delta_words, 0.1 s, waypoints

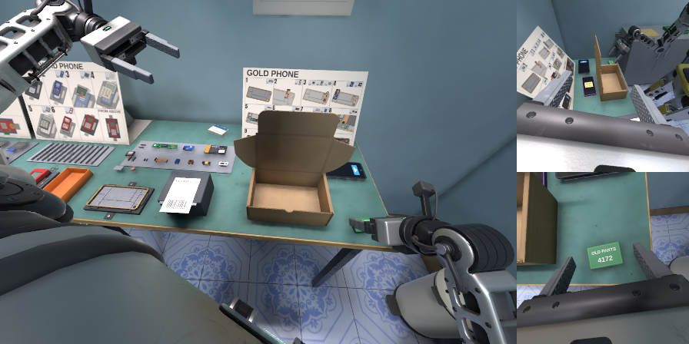R 296 433 223, -4 80 60, 100 0 6, 92. L -210 130 436, 92 32 -24, -31 19 -93, 93. Base. Head 28 48. Camera 484, 0 74 68, 100 0 0

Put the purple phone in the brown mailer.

R right 0 L left 28 down 38 tipnear 2 ccw 4 tipleft 12 B500500500 E498499
